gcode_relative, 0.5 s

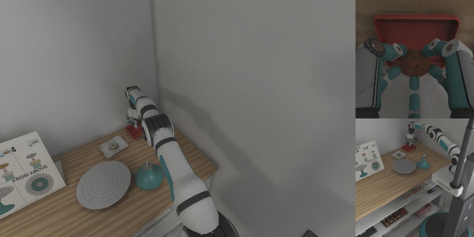R 841 -147 75, 18 -4 -98, 78 61 12, 48, tips 0 -33 146, 30 -10 146, 19 25 146, -19 25 146, -31 -10 146. Base. Camera 13 135 799, 62 -46 -64, -59 -81 0

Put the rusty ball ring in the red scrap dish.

G91 G1 X3.9 Y0.5 Z-31.3 A0.4 B-0.3 C0.0 S33.2
